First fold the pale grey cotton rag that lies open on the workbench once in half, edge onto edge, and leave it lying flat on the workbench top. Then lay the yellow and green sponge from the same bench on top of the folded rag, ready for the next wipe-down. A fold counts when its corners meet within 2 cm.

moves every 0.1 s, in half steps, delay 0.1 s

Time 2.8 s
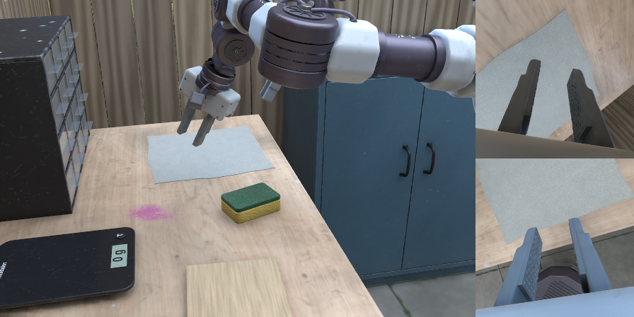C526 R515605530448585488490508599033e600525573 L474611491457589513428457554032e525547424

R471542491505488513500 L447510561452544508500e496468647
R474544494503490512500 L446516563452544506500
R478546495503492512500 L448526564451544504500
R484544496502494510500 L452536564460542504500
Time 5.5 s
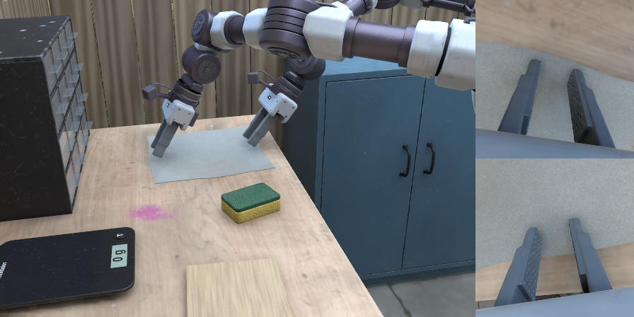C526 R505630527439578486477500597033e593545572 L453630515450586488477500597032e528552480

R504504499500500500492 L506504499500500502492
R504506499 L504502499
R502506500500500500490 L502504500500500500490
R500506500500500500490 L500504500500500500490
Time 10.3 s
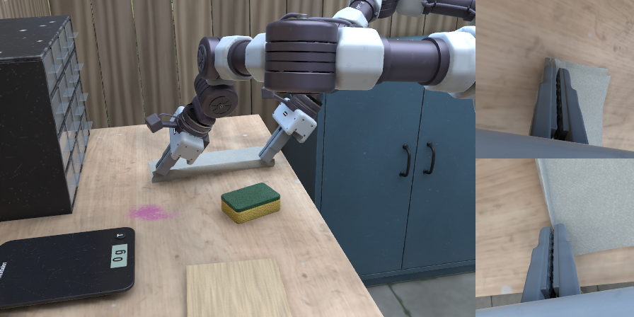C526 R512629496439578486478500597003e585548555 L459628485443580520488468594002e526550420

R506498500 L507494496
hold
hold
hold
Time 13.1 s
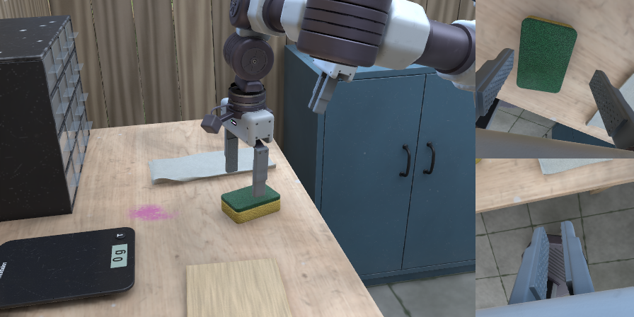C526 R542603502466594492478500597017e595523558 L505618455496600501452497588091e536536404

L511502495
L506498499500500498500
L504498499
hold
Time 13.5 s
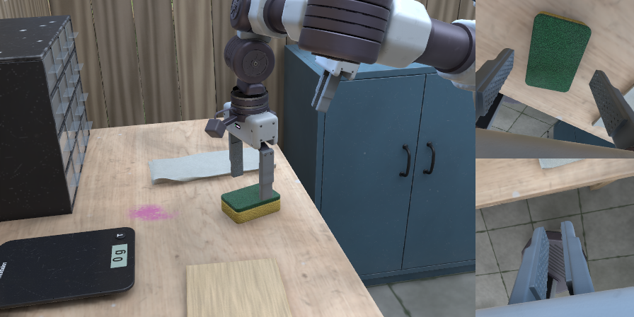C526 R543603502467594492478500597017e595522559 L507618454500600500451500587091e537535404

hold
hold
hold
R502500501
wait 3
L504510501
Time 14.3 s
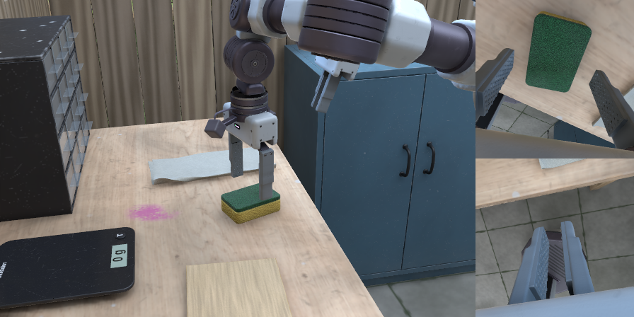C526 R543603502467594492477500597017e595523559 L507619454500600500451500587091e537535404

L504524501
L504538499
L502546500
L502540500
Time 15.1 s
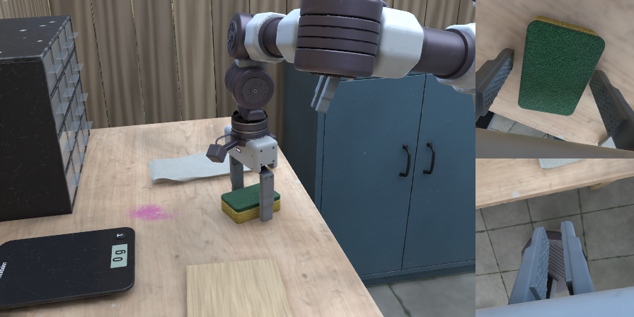C526 R543603502467594492477500597017e595523559 L507629454500600500451500587091e535540405

L502498501500498500462
hold
hold
hold
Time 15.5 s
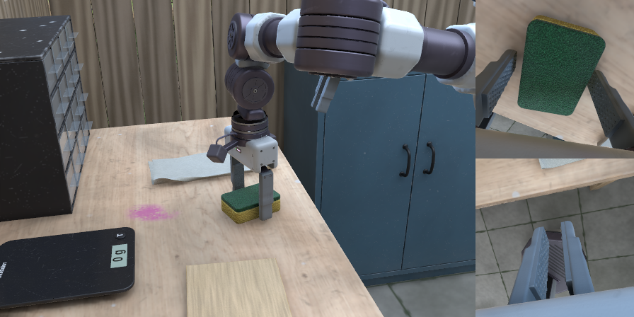C526 R543603503467594492477500597017e595523559 L507630454500600500451500587081e535540405

hold
hold
hold
hold
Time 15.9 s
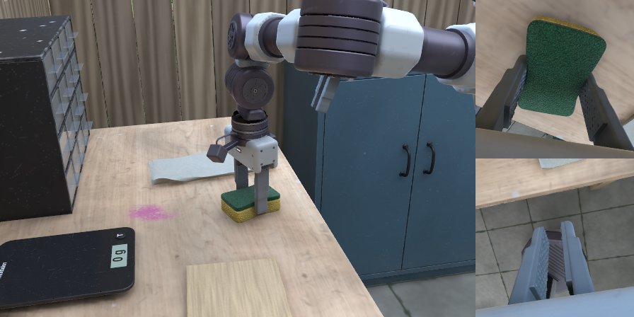C526 R543603502467594492477500597017e595523559 L507629454500600500451500587055e535540405

L502496500
L502488500500500500497
L504476501
L504458501
L504444501e507472504
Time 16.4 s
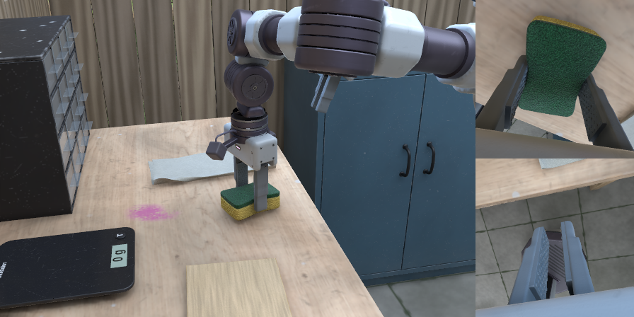C526 R543603502467594492477500597017e595523559 L507627454500600500451500587054e535539404

L502448501
L502460501
L504478499
L502490500
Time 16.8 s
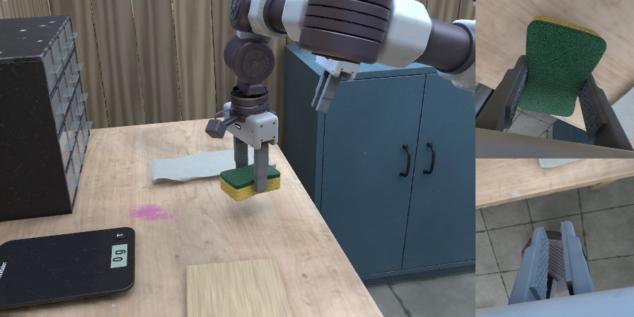C526 R543603503467594492477500597017e595523559 L507618454500600500451500587054e537534404

hold
hold
L498498515500504500500
L490498533500506502500
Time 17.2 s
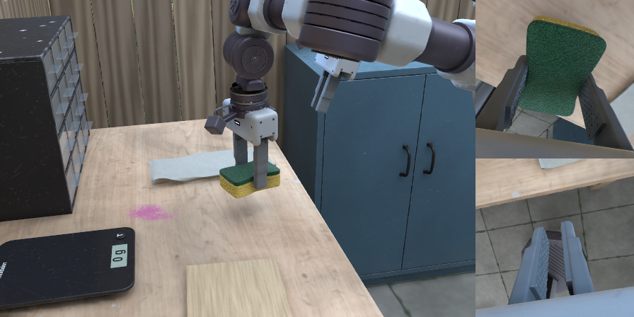C526 R543603502467594492477500597017e595523559 L507617454500600500451500587054e537534404

R502498501 L480496559499510502500
L474496577498512500500
L469496590500514500500
L467496591502516500500e475482599
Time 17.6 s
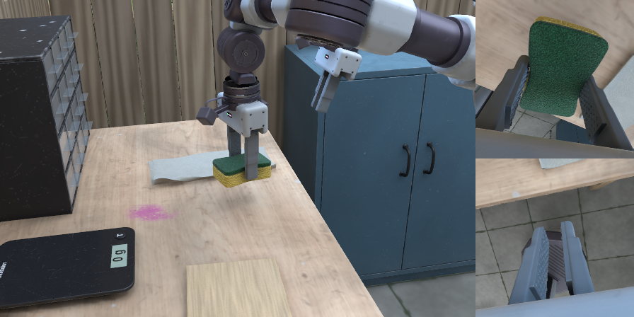C526 R543603503467594492478500597017e595523559 L502617467500600499457501590054e531530421

L466496589500516502500
L466496589500514502500
L467498591500514502500
L468504588500514500500
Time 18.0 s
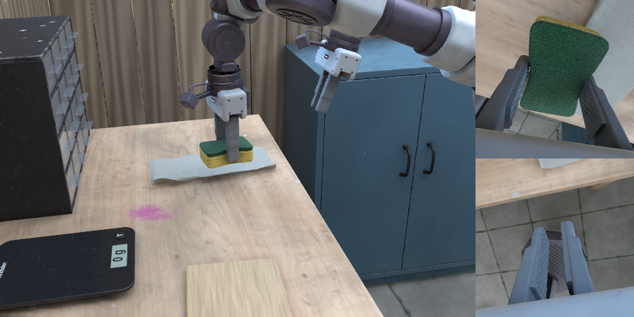C526 R543603502467594492477500597017e595522559 L494616486500600500467501595054e528528441

L470520586500514502500
L473534575502512501500
L483544546502508501500
L493546520
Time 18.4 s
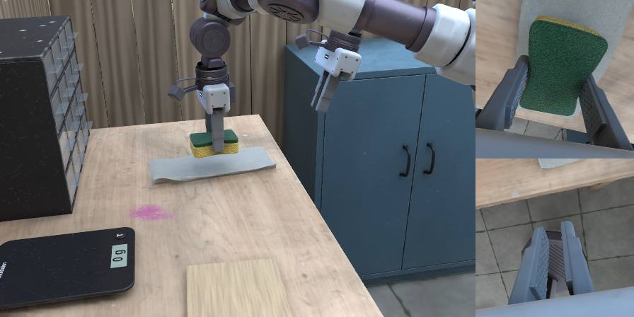C526 R543603503467594492478500597017e595522559 L488620501500600500476500597054e527531456

L500534502
L504518499500500502529
hold
L504500501
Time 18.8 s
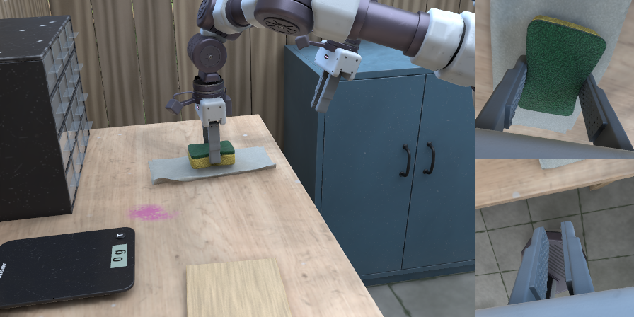C526 R542603502467594492477500597017e595522558 L487628503500600500477500597061e526536459

hold
hold
hold
hold
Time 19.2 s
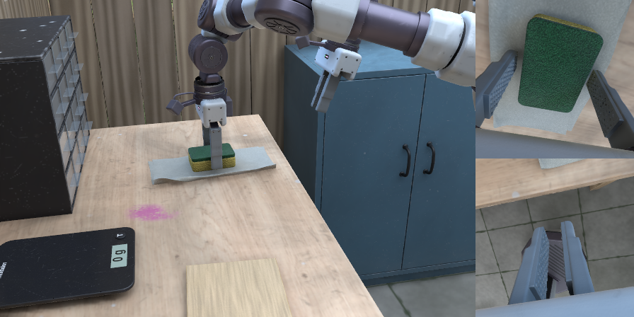C526 R543603503467594492478500597017e595522559 L487628504499600500477500597083e526536459

hold
L504484499
L504466499
L506440499
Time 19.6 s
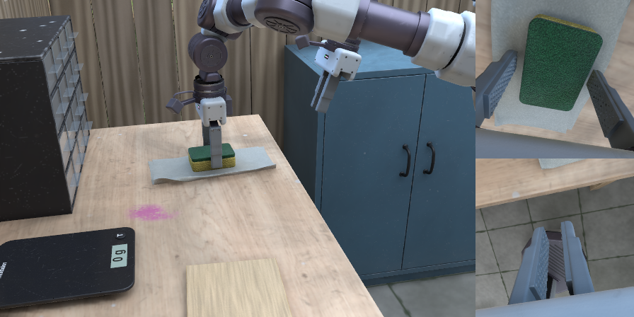C526 R542603503467594492477500597017e595522559 L487626504499600500477500597083e526536459

L510420498
L517412496e520448507
L523412492
L528416489
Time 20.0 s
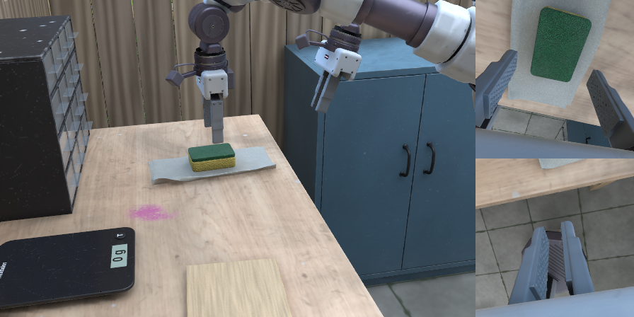C526 R543603502467594492477500597017e595522559 L489611503499600500477500597083e529527458

L530424488e523452494
L524444490e523458500
L517462494
L510482498
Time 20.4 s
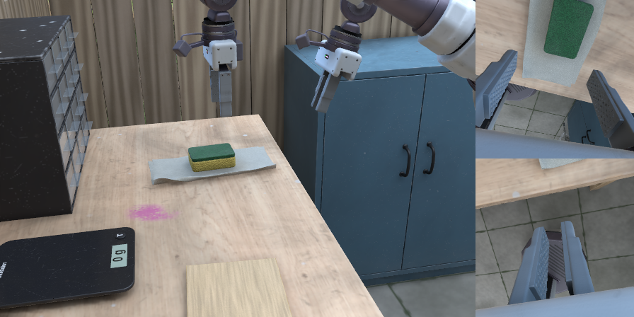C526 R543603502467594492477500597017e595522559 L494597501499600500477499597083e534516455

hold
hold
L504498499
hold
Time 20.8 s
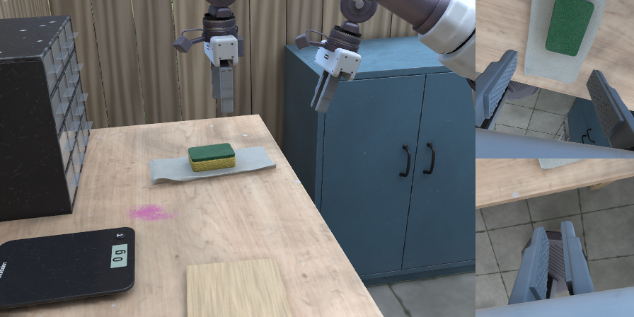C526 R542603503467594492478500597017e595522559 L494596500499600500477500597083e535515454

hold
hold
hold
hold
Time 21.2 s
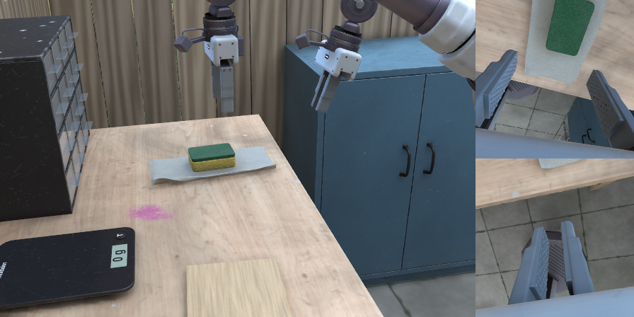C526 R543603502467594492477500597017e595522559 L494596500499600500477500597083e535515454

hold
hold
hold
hold
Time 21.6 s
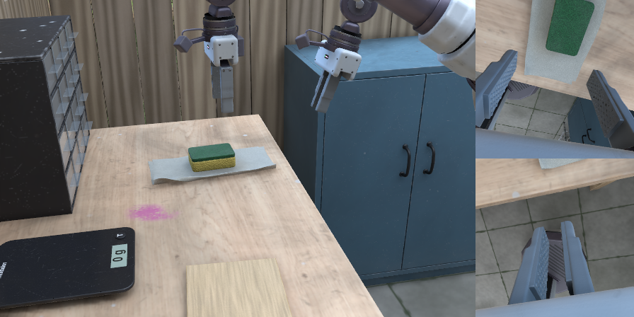C526 R543603503467594492477500597017e595522559 L494596500499600500477500597083e535515454

done
